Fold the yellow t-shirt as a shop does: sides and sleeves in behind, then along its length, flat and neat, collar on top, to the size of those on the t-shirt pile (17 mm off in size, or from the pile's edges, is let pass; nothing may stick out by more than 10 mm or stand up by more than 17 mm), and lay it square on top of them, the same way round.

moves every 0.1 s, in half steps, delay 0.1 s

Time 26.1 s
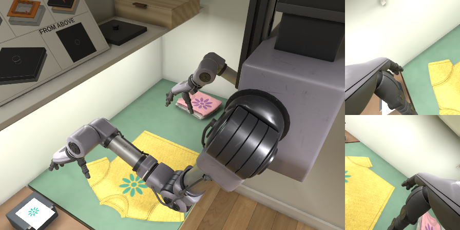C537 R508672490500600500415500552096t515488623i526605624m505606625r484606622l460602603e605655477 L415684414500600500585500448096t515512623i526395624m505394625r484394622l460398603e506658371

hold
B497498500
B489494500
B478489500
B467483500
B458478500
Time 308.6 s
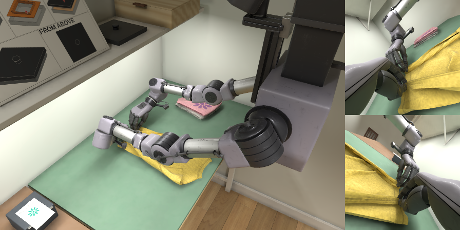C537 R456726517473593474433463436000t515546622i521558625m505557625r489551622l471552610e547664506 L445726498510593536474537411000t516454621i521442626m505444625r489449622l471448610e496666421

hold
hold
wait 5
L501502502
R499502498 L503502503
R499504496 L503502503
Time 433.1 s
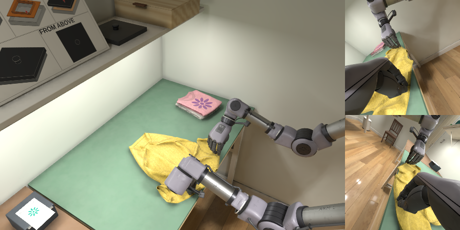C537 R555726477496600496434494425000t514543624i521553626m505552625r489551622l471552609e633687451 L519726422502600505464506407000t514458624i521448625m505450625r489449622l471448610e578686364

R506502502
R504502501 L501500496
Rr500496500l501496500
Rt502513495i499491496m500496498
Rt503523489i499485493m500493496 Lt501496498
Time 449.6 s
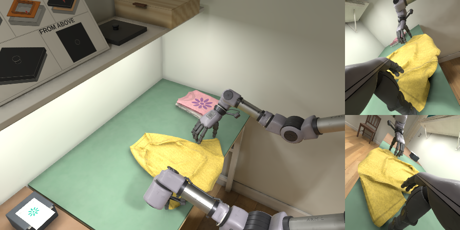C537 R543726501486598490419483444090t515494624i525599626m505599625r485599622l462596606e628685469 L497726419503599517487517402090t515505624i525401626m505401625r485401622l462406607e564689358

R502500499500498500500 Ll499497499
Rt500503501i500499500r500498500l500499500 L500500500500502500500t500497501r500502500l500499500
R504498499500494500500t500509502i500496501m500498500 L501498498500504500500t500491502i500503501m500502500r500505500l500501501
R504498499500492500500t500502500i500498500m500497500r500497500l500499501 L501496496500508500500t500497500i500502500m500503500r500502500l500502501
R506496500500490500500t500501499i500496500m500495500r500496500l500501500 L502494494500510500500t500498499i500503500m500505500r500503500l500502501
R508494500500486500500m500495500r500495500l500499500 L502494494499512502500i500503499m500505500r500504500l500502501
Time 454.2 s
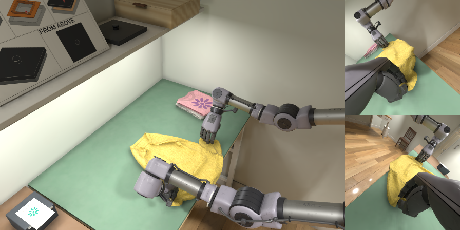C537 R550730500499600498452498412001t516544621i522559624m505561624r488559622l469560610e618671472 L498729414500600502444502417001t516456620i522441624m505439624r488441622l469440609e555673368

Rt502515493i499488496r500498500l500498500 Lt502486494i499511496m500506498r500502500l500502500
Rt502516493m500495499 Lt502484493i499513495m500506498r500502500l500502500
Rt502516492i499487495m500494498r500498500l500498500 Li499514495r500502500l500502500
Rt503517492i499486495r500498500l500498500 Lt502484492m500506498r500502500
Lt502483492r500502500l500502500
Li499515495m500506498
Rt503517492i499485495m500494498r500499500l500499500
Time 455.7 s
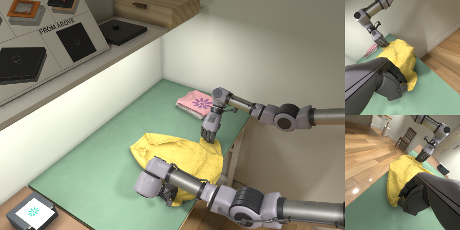C537 R550729500499600498452498412000t515546621i521559625m505556625r489553622l471554610e618671472 L498729414501600502444502417000t515455621i521442625m505443625r489448622l471447609e555673368

R505492504500502500500t503519490 L499492496i499516494r500501500l500501500
R505492504t503520490 L497492495500498500500t503480490
R505492506500504500500i499483493m500493497r500499500 L495492494500496500500i499516493
R506494508 L494494492i499516493
R508496509500504500500 L497496491500496500500
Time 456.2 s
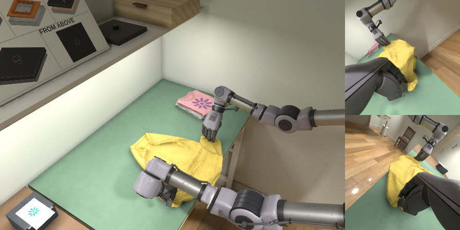C537 R552727501499600498450498413000t515546621i521558626m505556625r489552622l471553610e620674472 L497727412501600502446502416000t515455621i521443625m505444625r489448622l471448609e556674366

R508498509l500499500 L497498491
R508500509500504500500 L497500491500496500500
R504500507 L496500493
R503500505 L497500495
hold
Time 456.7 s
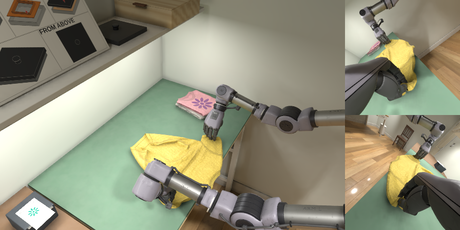C537 R553727503499600498448498415000t515546621i521558626m505556625r489551622l471552610e622675473 L497727410500600502448502415000t515455621i521443625m505444625r489448622l471448609e556675364

R502500501
hold
hold
hold
L500498500
L499496502
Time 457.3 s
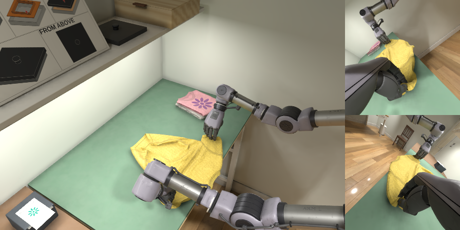C537 R553727503499600498448498415000t515546621i521558626m505556625r489551622l471552610e622675473 L496727410500600502448502415000t515455621i521443625m505444625r489448622l471448609e556675364

R499500498 L501492504
R499502498 L505490506501500498500
R499502498 L508488509
R499502498 L509484513502500499500
L510484515
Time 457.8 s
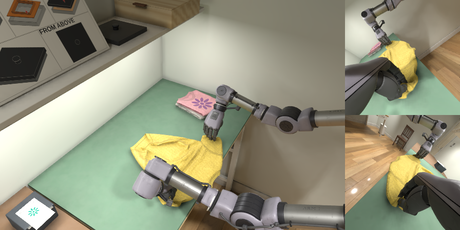C537 R553727503499600498448498415000t515546621i521558626m505556625r489551622l471552610e622675473 L498724412501600502448502415000t515455621i521443625m505444625r489448622l471448609e556675365

R499500498 L511486518502500499500
L512488522503500497500
L512490522505498497500
L512490522
L514494523503498497500
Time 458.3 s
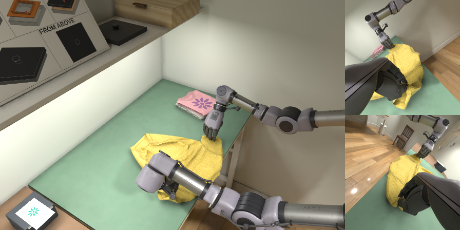C537 R553727502499600499448498415000t515546621i521558626m505556625r489551622l471552610e622676472 L501721417503600505449506414000t515455621i521443625m505444625r489448622l471448609e558677366

L515494525505498497500
L513496525
L513500525502498499500
L513500525503498497500
L513500525505500497500
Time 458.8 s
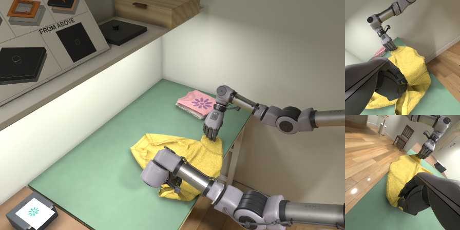C537 R553727502499600499448498415000t515546621i521558626m505556625r489551622l471552610e622676472 L504720424504600508450509414000t515455621i521443625m505444625r489448622l471448609e560678369

L515500525
L515500525502500499500
L515500525502498499500
L515500525502498499500
L516500524502500499500
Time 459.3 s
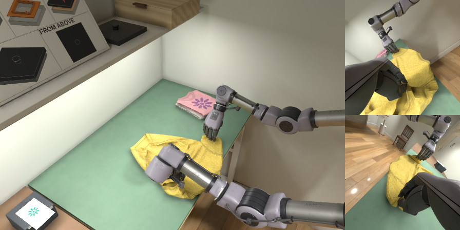C537 R553727502499600499448498415000t515546621i521558626m505556625r489551622l471552610e622676472 L509720431506599511451513414000t515455621i521443625m505444625r489448622l471448609e562679372

L514500523502500499500
L515500525502500499500
L515502525502498499500
L515502525502498499500
L513500525504500499500
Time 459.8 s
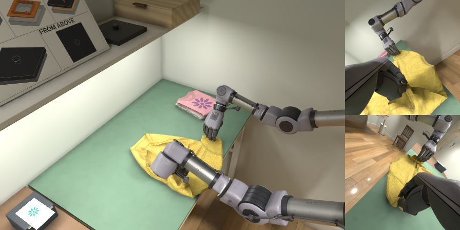C537 R553727502499600499448498415000t515546621i521558626m505556625r489551622l471552610e622676472 L513720439507599514452515414000t515455621i521443625m505444625r489448622l471448609e566680376

L513500525505500497500
L513502525503498497500
L515502525502498499500
L515504525504498499500
L515504525
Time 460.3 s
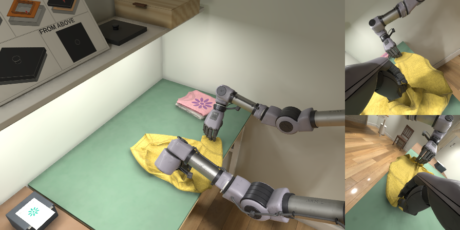C537 R553727502499600499448498415000t515546621i521558626m505556625r489551622l471552610e622676472 L517720445509598517453519414000t515455621i521443625m505444625r489448622l471448609e567680378

L513504525502498499500
L513502525503498497500
L515504525505498497500
L516504524504498499500
L516506524502498499500
